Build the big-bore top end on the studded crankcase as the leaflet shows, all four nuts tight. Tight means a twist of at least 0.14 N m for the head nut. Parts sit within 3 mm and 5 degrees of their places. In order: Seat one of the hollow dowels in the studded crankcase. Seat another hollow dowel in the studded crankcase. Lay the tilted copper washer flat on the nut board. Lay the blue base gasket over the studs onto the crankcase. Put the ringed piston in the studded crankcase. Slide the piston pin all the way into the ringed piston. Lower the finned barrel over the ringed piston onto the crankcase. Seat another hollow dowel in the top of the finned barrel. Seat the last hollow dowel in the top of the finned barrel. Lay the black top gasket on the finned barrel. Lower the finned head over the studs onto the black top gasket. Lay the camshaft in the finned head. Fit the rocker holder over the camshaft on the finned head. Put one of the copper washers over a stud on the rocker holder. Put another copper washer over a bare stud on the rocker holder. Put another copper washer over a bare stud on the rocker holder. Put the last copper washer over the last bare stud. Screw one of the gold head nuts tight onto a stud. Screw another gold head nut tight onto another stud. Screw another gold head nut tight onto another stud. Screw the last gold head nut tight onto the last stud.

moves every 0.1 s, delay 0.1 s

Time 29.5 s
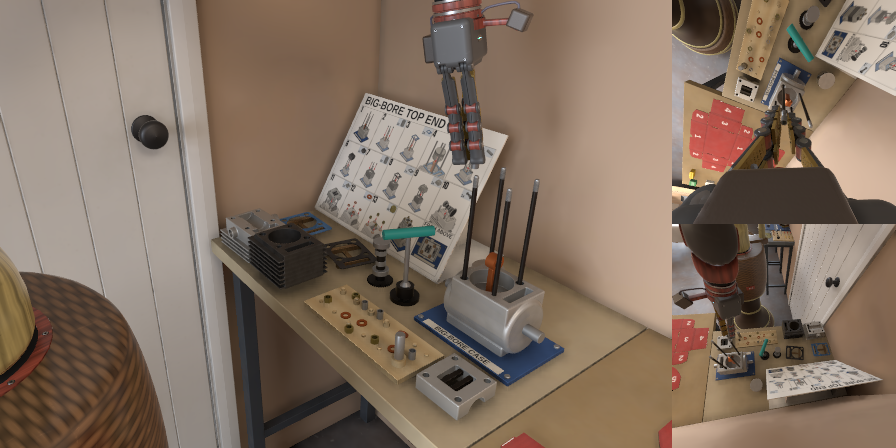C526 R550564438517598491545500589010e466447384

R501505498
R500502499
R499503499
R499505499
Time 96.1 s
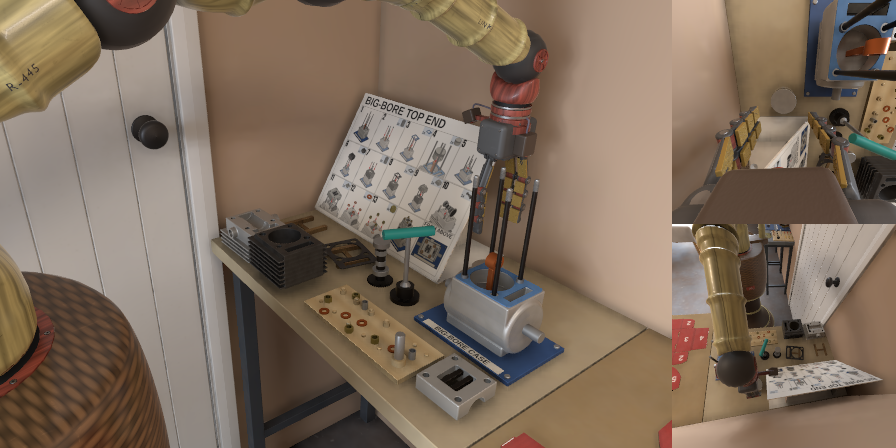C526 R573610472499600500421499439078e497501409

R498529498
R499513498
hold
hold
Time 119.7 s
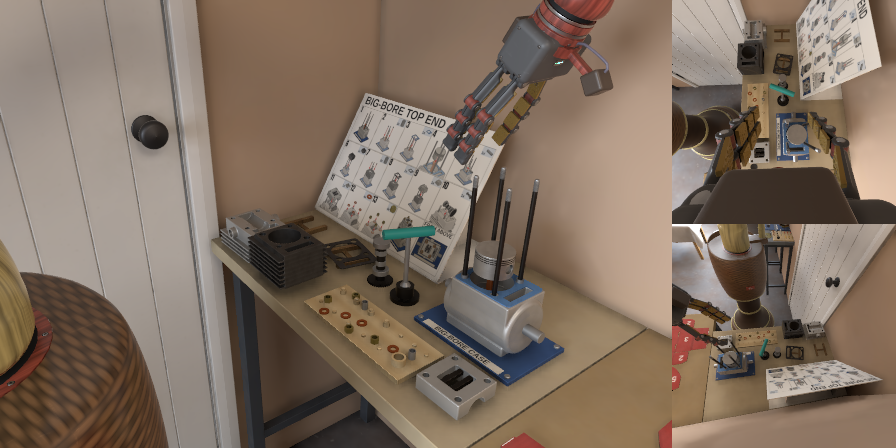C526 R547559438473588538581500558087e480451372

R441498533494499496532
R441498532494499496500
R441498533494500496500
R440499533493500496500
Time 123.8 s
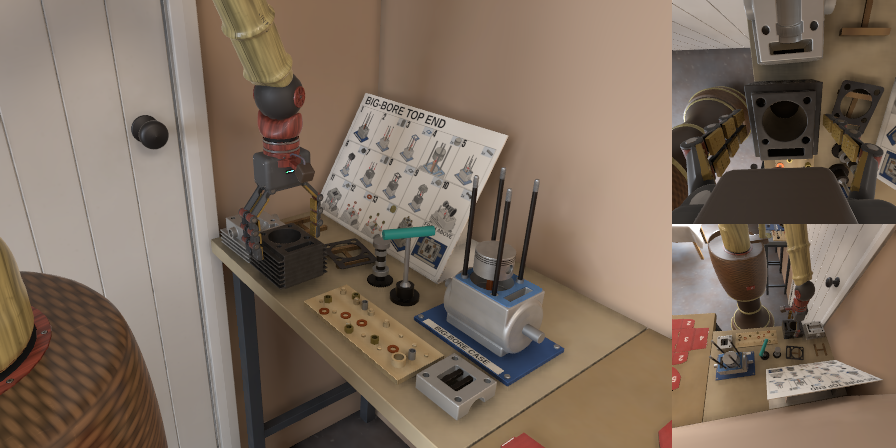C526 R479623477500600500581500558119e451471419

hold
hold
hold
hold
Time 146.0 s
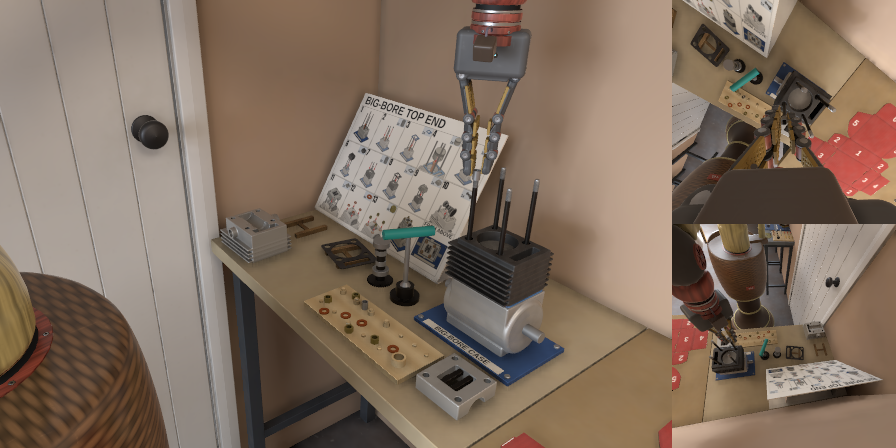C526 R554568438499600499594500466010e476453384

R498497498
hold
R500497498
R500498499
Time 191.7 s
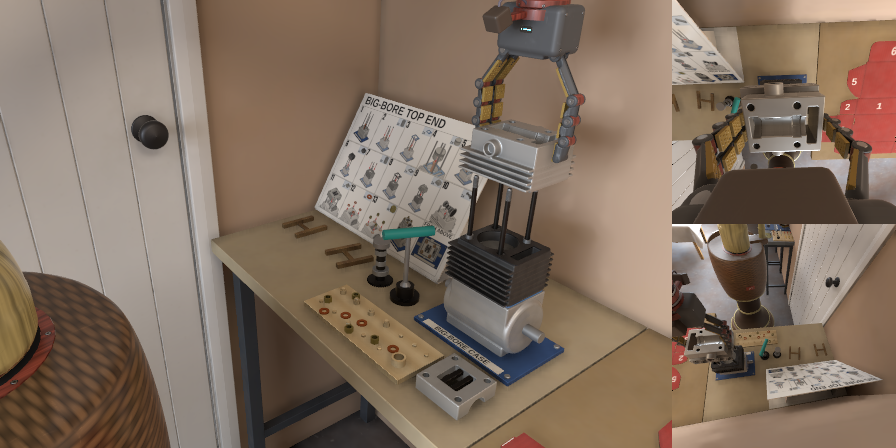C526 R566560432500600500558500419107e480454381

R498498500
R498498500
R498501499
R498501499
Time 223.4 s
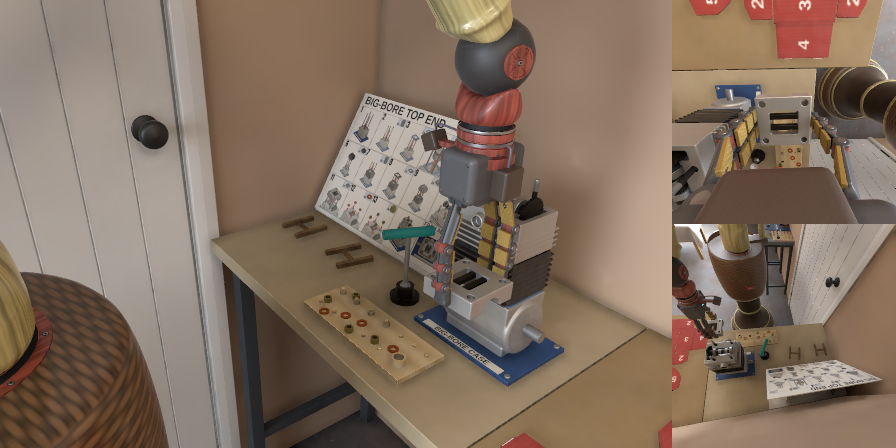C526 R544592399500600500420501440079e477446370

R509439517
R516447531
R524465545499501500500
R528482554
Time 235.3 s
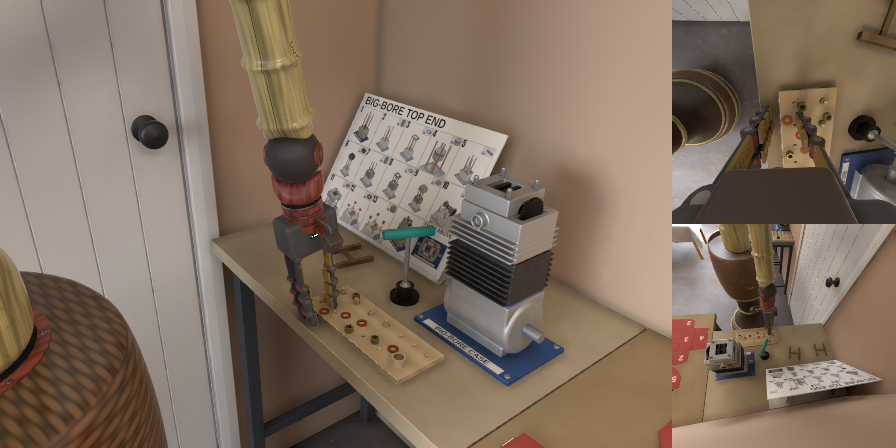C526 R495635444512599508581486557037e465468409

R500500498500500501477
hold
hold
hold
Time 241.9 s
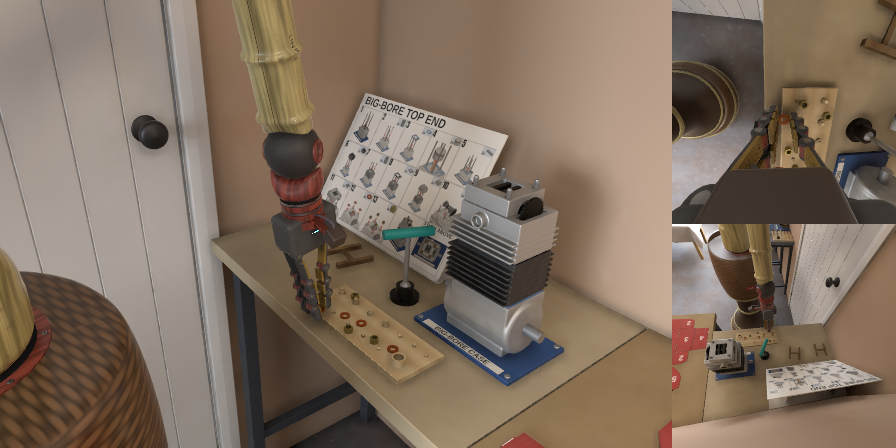C526 R494632443511599509576486564017e465464408

hold
hold
hold
R500487499
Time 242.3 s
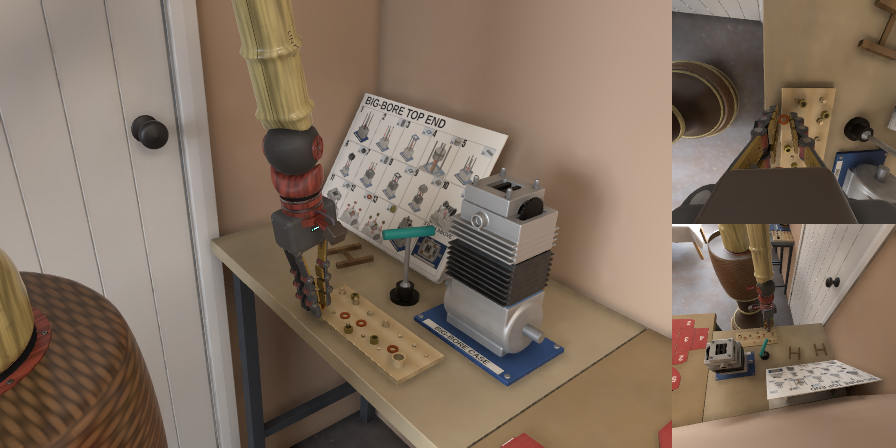C526 R494632443511599509576486564017e465464408

R499474499
R500460499499500501500
R499451497498500502500
R500442499498500503500
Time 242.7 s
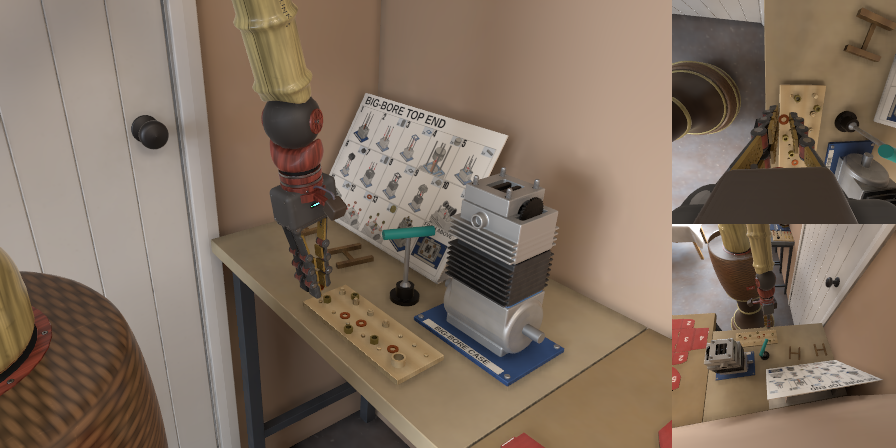C526 R494616443510599508576487564017e460452401

R500438499498500503500
R500436499498500503500
R501436499498500503500
R507437499498500503500
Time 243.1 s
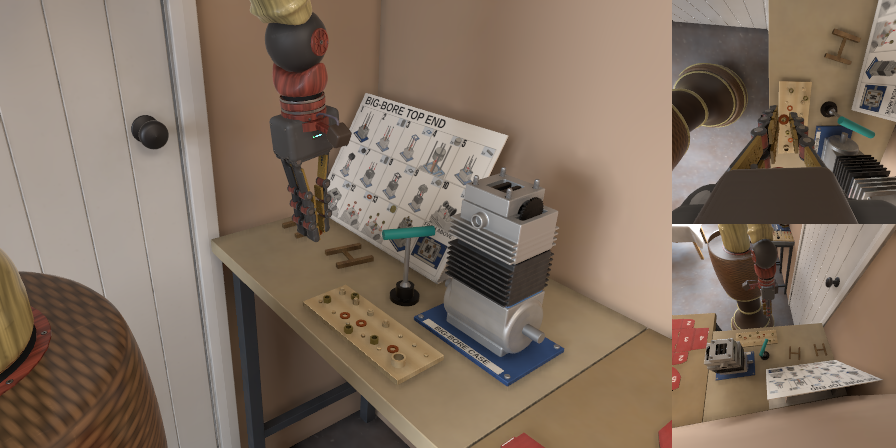C526 R494593443507600506576491564017e452441391

R516440499497500503500
R532449500497500503500
R546462501497500503500
R557478501
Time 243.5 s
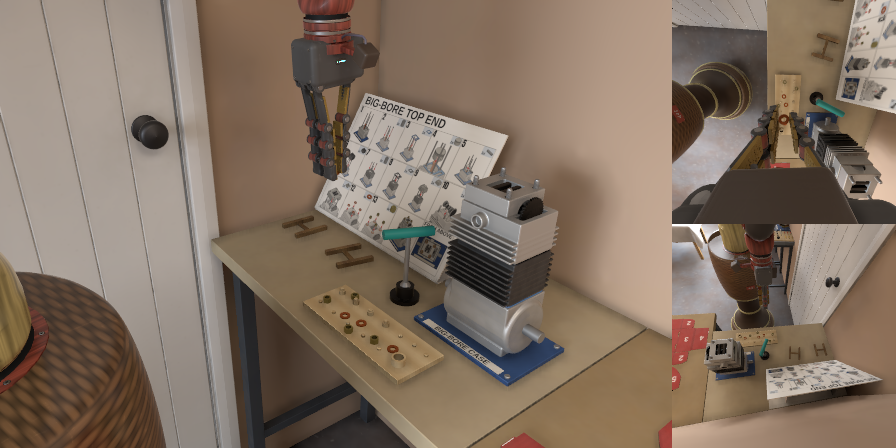C526 R506568443502600502577497564017e450434380

R562489501498500502500
R564496501498500502500
R564498501498500502500
R563499500498500501500
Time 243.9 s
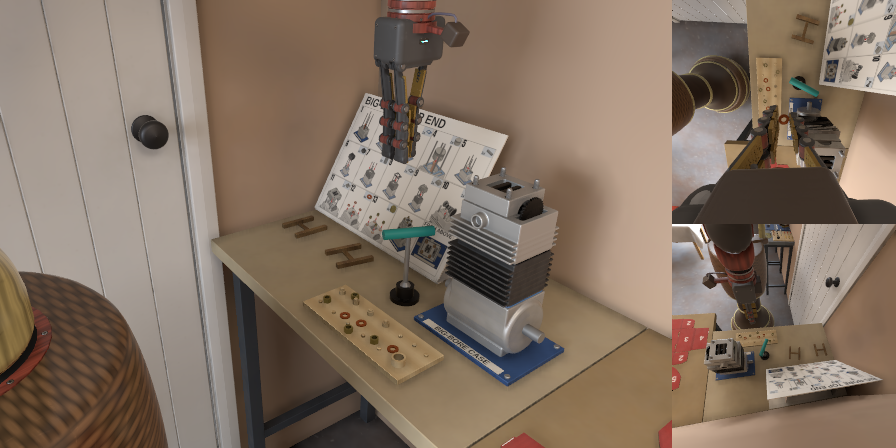C526 R534565445498600499576502564017e466443386

R562499500498500501500
R557499500498500501500
R551500501
R537504501499500500500
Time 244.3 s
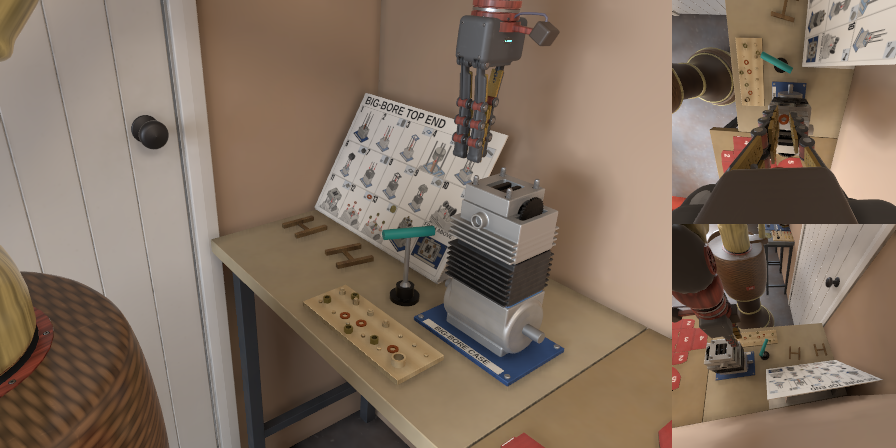C526 R559565445495600496576506564017e482457390

R522507500
R509505500
hold
hold
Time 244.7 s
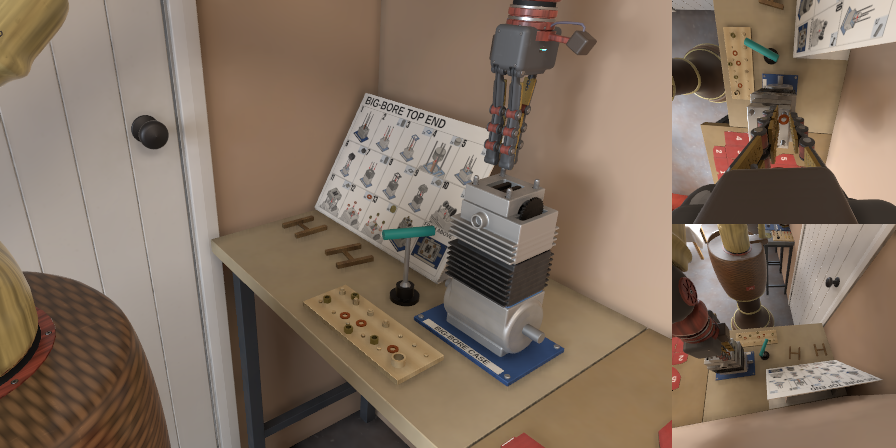C526 R566568445494600496576507564017e487462392

hold
hold
hold
hold
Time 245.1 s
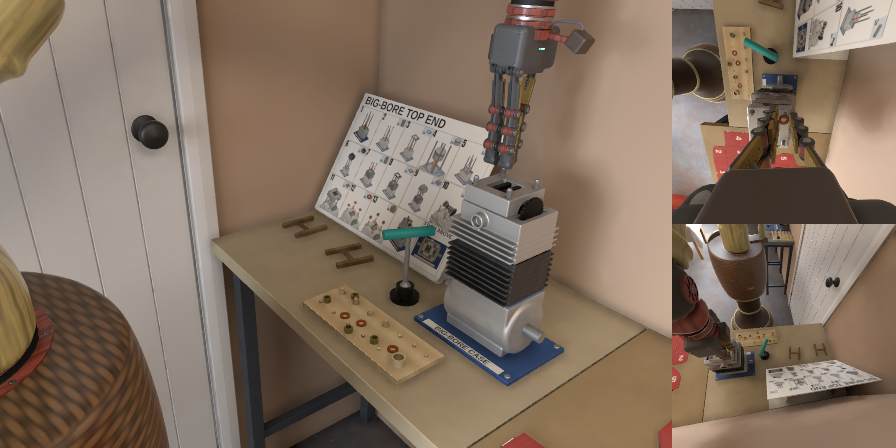C526 R566568446495600496576507564017e487462392

R497498501
hold
hold
hold
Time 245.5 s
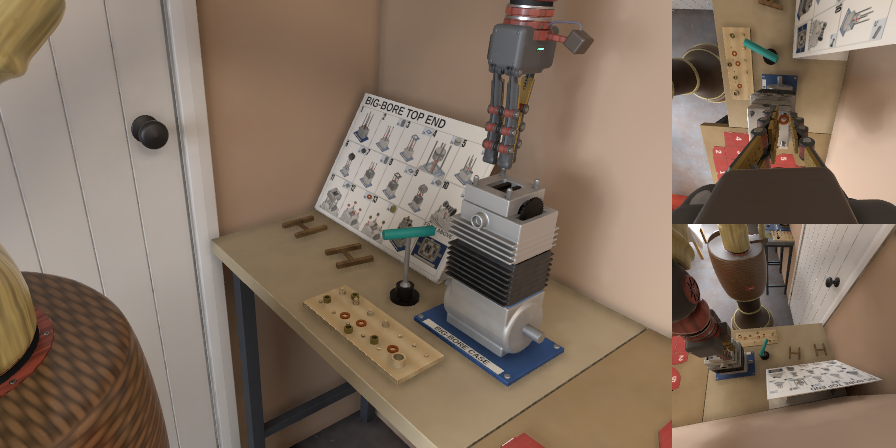C526 R565568446495600496576507564017e487462392

R500500500
R500502501
R499503501
R498502500
R497500498
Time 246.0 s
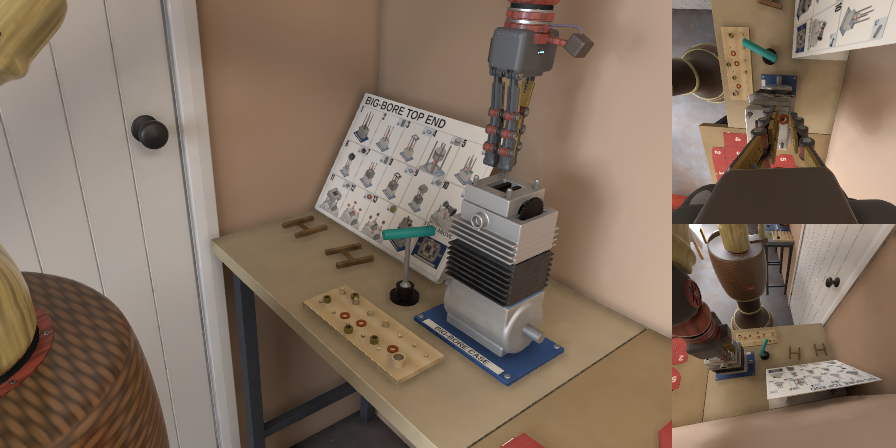C526 R566570446495600496576507564017e488463393

hold
R497498499
R497498499
R497499499
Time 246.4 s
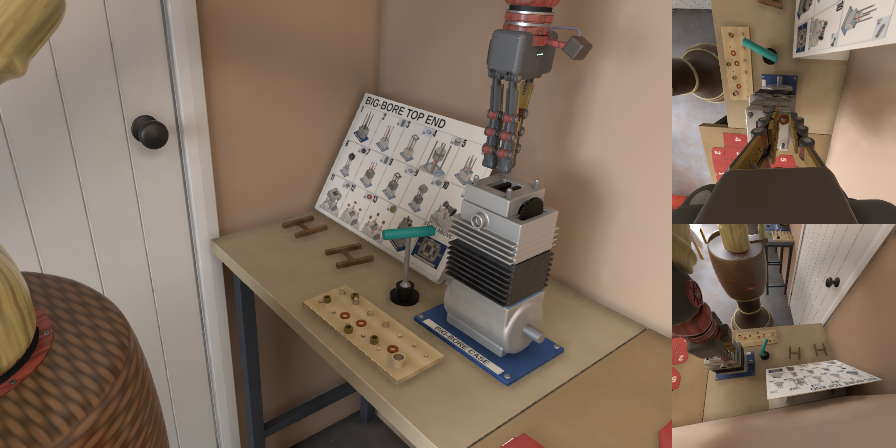C526 R565570446495600496576507564017e487462392

R498500499
hold
R498501499499500500507
hold
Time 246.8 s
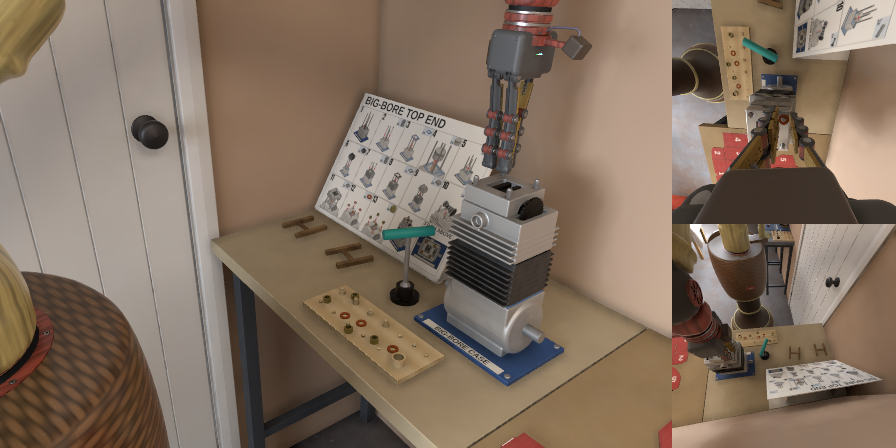C526 R565570446495600496576506564017e487462392

hold
hold
hold
hold
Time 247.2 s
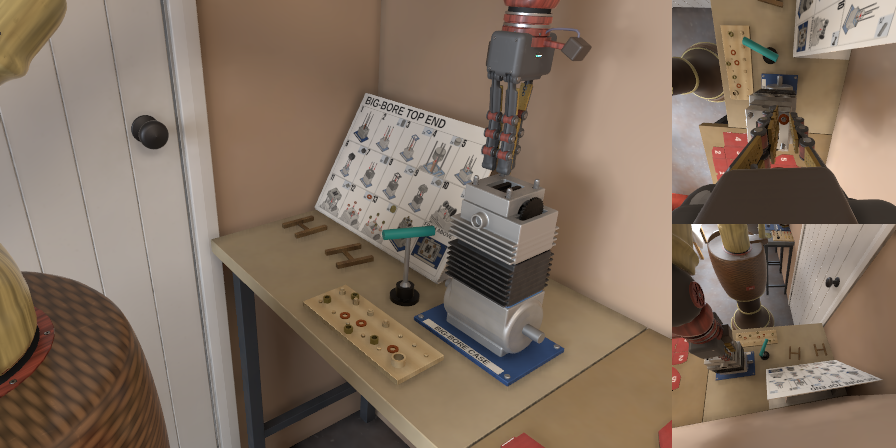C526 R565570446495600495576507564022e487463393

hold
hold
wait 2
R498497500
hold
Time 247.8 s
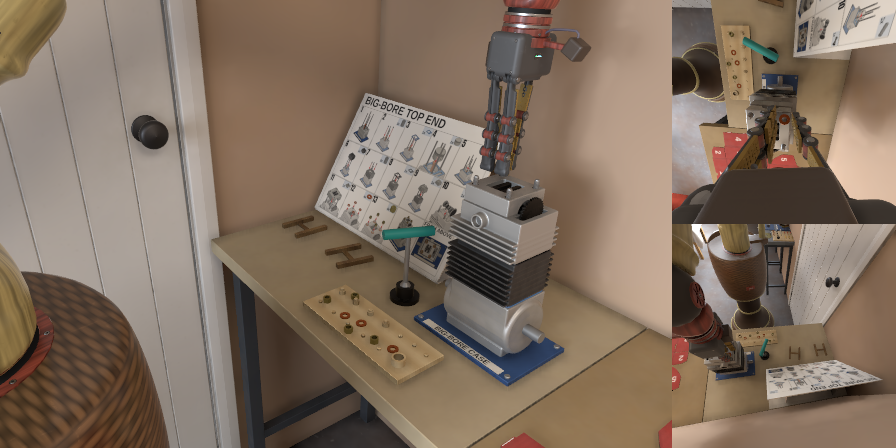C526 R565570446495600495576507564024e487463393

R498497499
hold
hold
hold
R498491500
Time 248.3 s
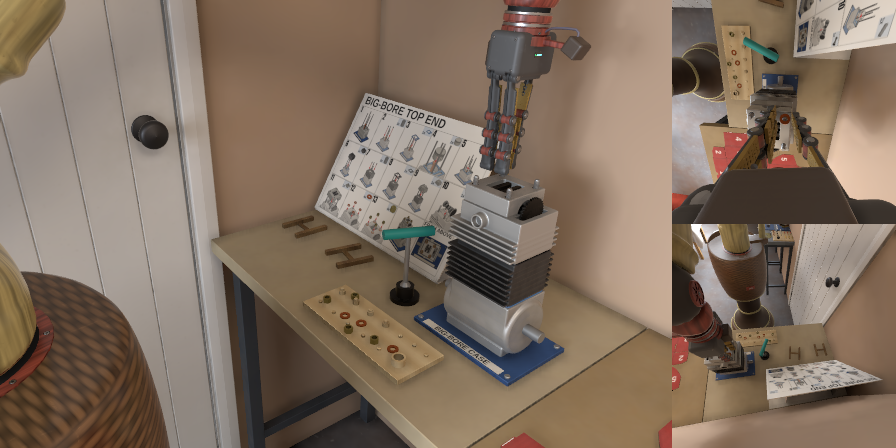C526 R565570446495600495576507564024e487462392

R499485500500499500500
R499486499500492500500
R498493498500484500500
R499497499500476500500
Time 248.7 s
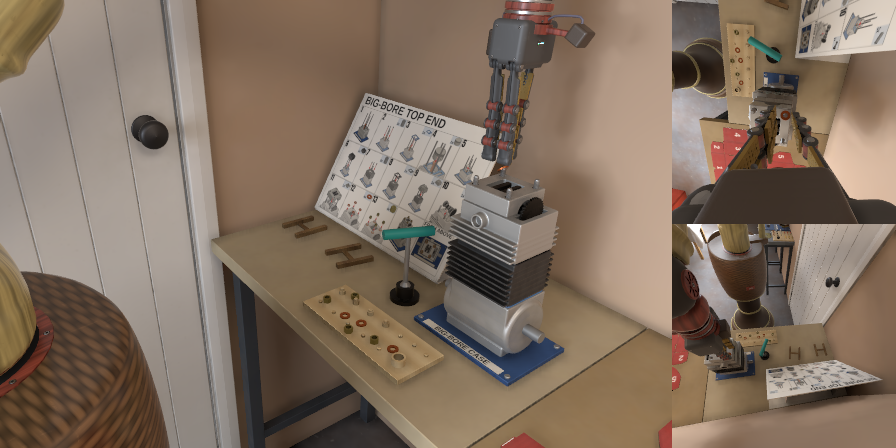C526 R565566445495600495571507571024e486461392

R500498499499471500500
R499498498499470500500
R499497498499470500500
R499497498499469500500
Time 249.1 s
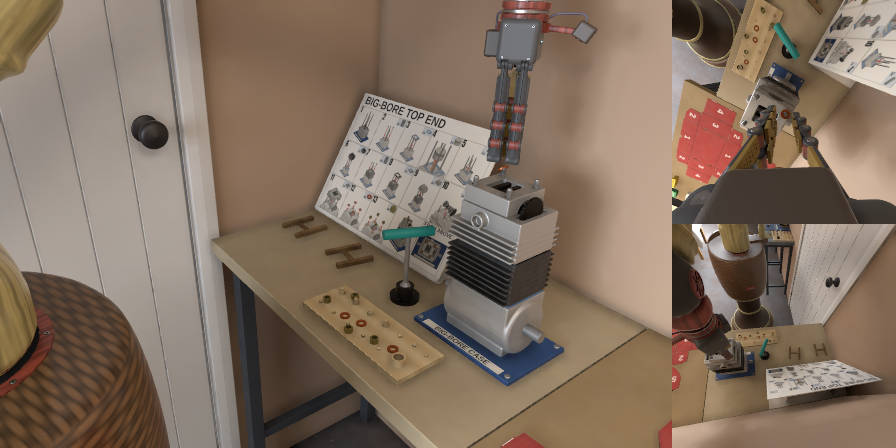C526 R565566445498600492535508593024e486461392

R499498498499469500500
R499498498499469500500
R499498498499469500500
R499498498499469500500
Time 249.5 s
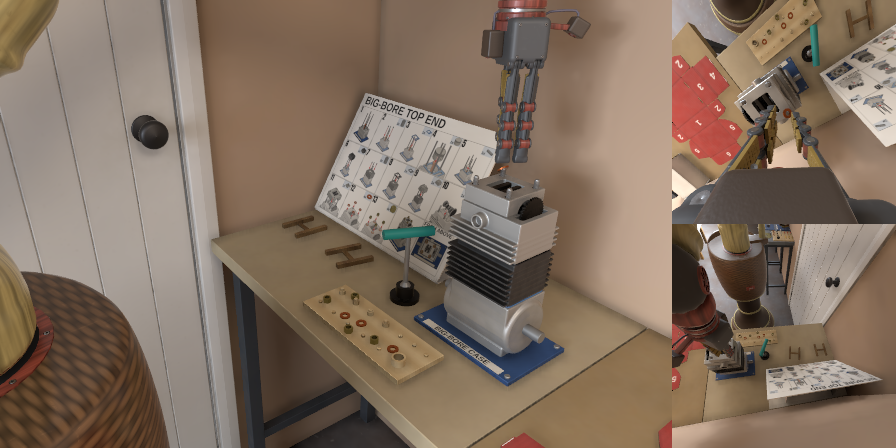C526 R566566444502600490482510598024e484459392

R499498499500470500500
R499498500500476499500
R499498499499484499500
R498499499499492499500
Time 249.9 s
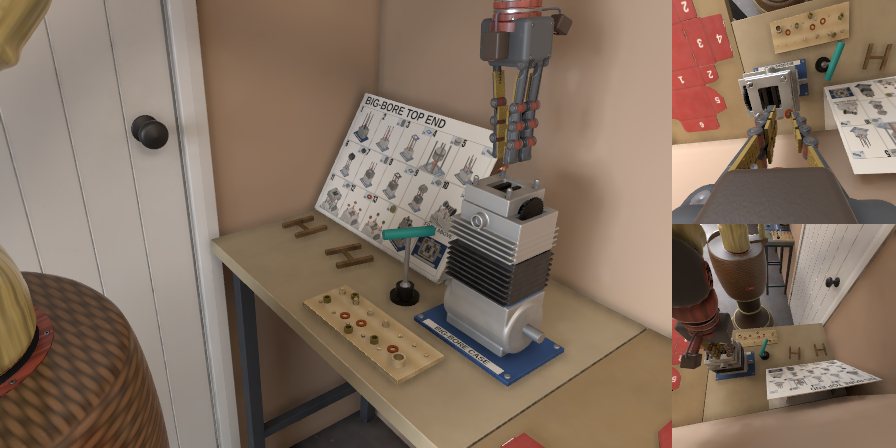C526 R566566444505599491451510586024e483458392

R498500500
R498501500
R499499500500500500500
R499498499
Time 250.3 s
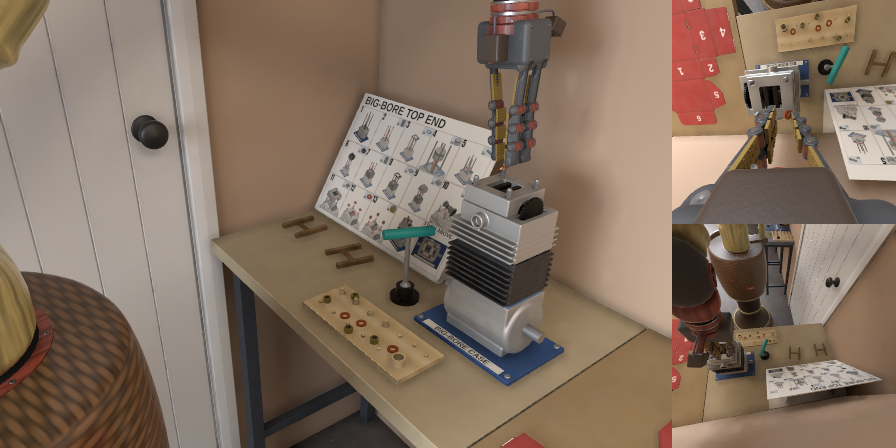C526 R566566444506599491447511584024e482458392

hold
hold
R498494501
R498491502501501500500
R497492502
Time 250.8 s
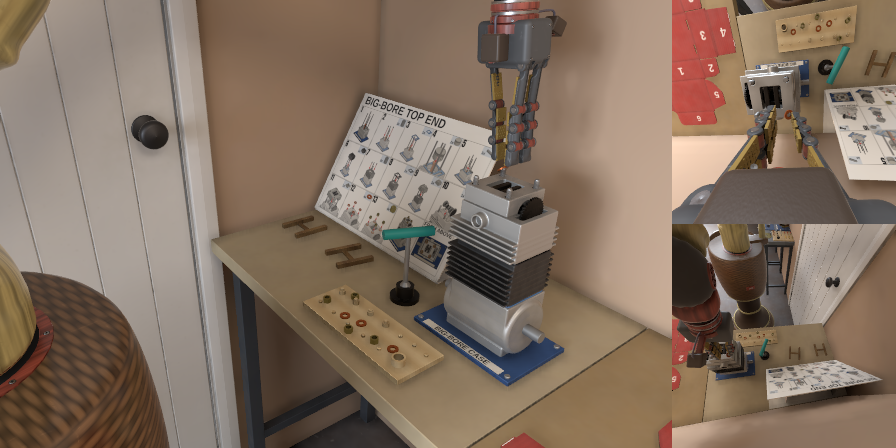C526 R566566444506599491447511584024e482457392

R496497501501501501500
hold
hold
hold
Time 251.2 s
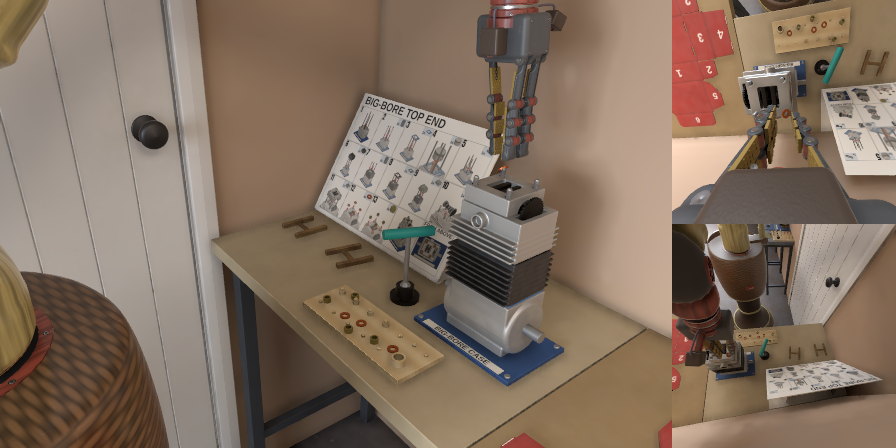C526 R565564445505600492448510585024e482457392

hold
R498501498500503500500
R498504496499507500500
R498505494499510500500
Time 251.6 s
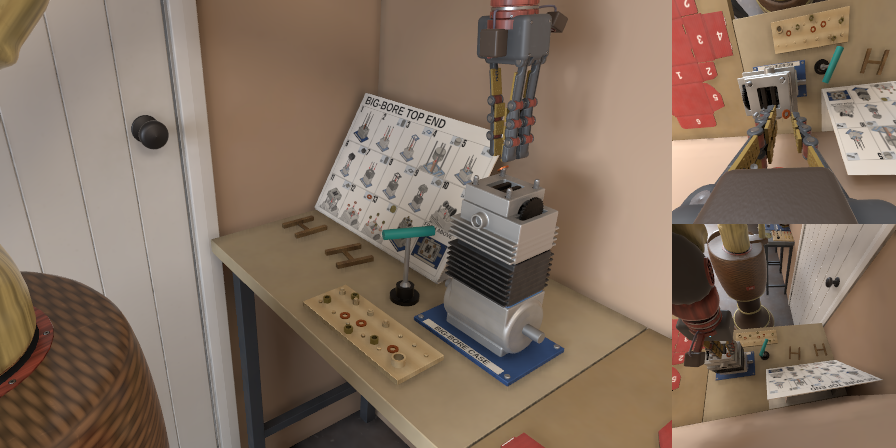C526 R565566444505599491452510587024e482458392

R498503494499510500500
R499502495500507500500
R500503497
R501502497
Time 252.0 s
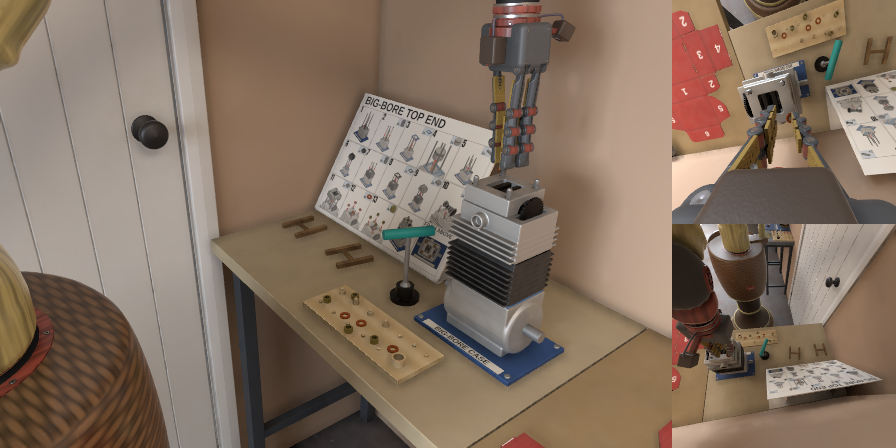C526 R565567443504599490462510592024e483458392

R502500497
R502498497
R502498497
R502498497
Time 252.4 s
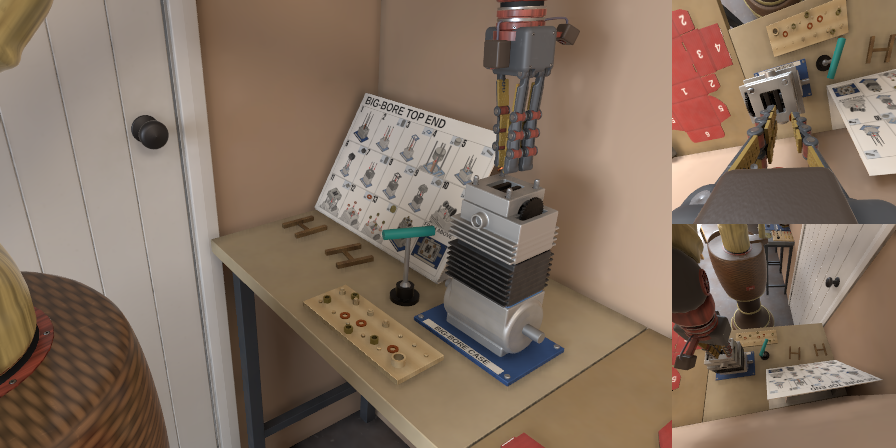C526 R566568442503599490461510592024e484459391

R501498497
hold
R499498499
hold
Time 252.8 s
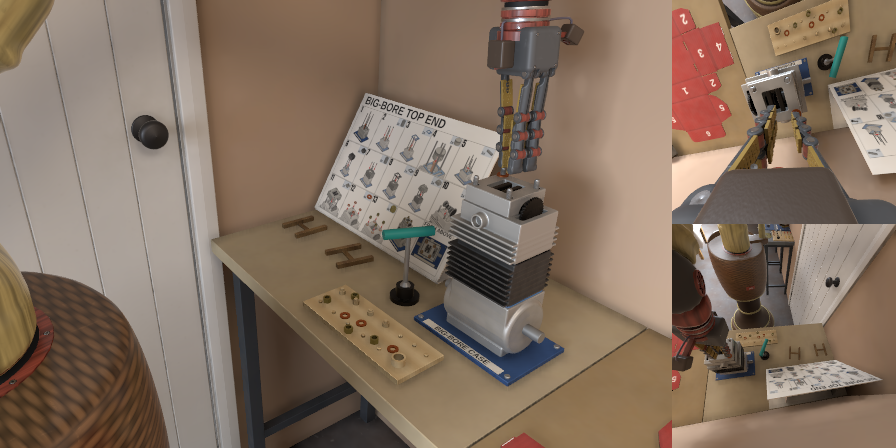C526 R567568441504599490461510592024e484459391

hold
R498495500
R497491501501500500500
R495493505503500501500
R494497508505500502500
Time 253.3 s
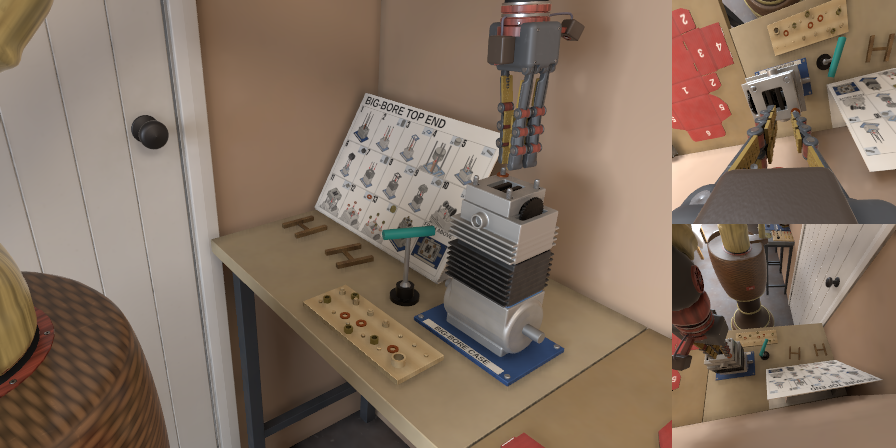C526 R567566441503600492461509592024e484458391

R494500508506500503500
R495500507506500502500
R496499504
hold
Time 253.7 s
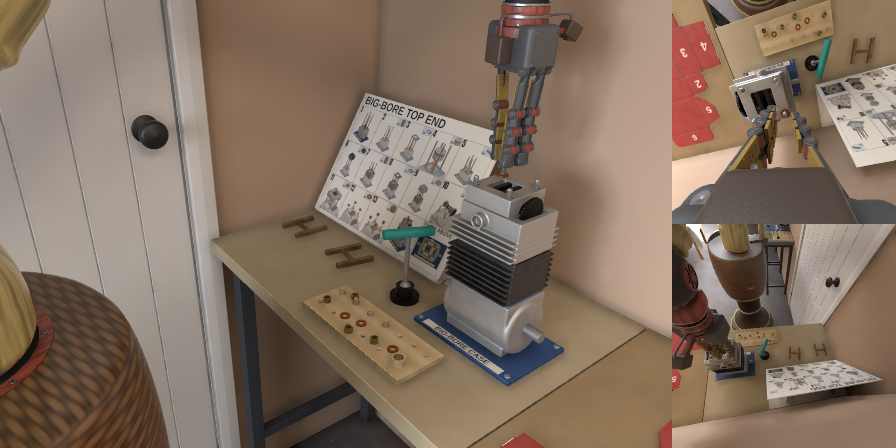C526 R565567445500600499461501592024e484458390

hold
hold
R491492500500507500524
R481487501499515500500
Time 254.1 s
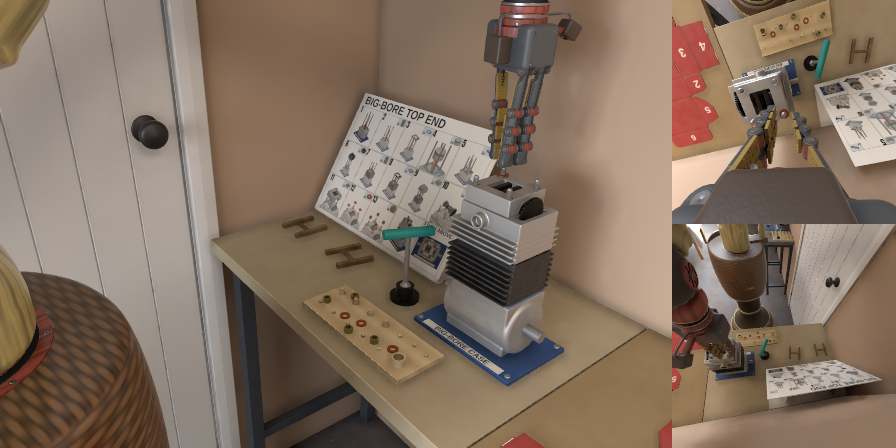C526 R565567445500600499462501593024e484458389

R465488502498524500500
R450495503498532500500
R441498504497538500500
R437498504497541501500
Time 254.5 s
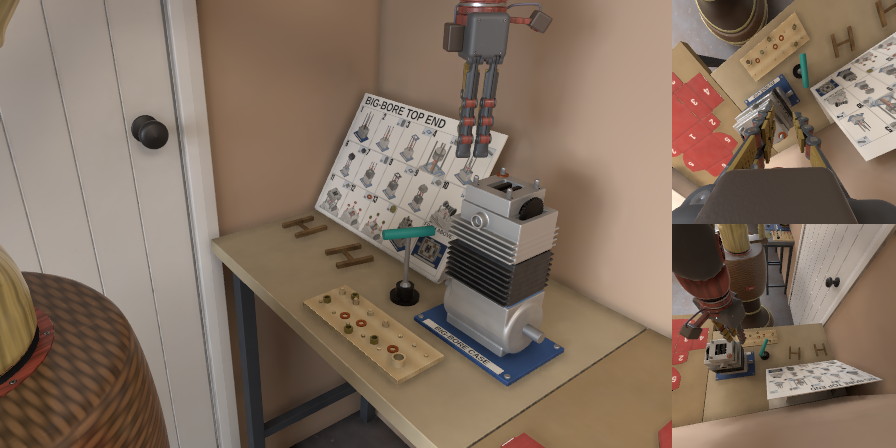C526 R548563446500600497502503600033e475450389

R436499504497543502500
R436502504497543502500
R439511504497543503500
R444523503498543504500
